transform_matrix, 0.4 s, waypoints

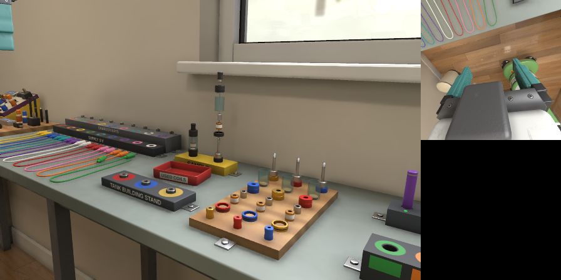R 706 370 274, 0 0 -100, 0 -100 0, 94. Base. Camera 495 -324 246, 74 63 -23, 65 -76 2
matrix: 1.000 0.000 0.000 0.706 0.000 -1.000 0.000 0.370 0.000 0.000 -1.000 0.274; gripper: 0.094
base: 0.000 0.000 0.000

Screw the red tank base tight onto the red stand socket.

matrix: 1.000 0.000 0.000 0.706 0.000 -1.000 0.000 0.371 0.000 0.000 -1.000 0.273
base: 0.005 -0.005 0.000
